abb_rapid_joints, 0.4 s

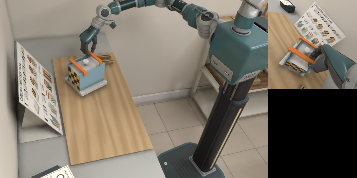R joints 65 88 -77 81 112 -45 -30, 496 -519 186, -1 5 -100, 97 23 0, 11, tips 15 34 124, 24 60 125, 7 60 126, -10 42 56, -22 42 51. Torso joints 761. Base. Camera 975 659 1128, -41 -61 -68, -87 48 10
MoveAbsJ [64.7,88.0,-77.3,81.2,111.5,-44.6,-30.1], vmax, fine, tool0;
g_MoveTo 11.3;
Set_thumb [15.3,33.6,124.5];
Set_index [23.8,60.0,125.3];
Set_middle [6.5,59.7,125.6];
Set_ring [-9.8,42.4,56.0];
Set_little [-21.6,41.5,51.4];
Set_torso [761.4];
Set_base [0.0,0.0,0.0];

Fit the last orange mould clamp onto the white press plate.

MoveAbsJ [64.5,87.8,-77.4,80.8,112.4,-44.5,-30.7], vmax, fine, tool0;
g_MoveTo 0.0;
Set_thumb [16.0,47.4,119.7];
Set_index [22.7,53.6,123.3];
Set_middle [5.8,52.0,122.1];
Set_ring [-9.9,42.6,55.7];
Set_little [-21.2,41.5,51.4];
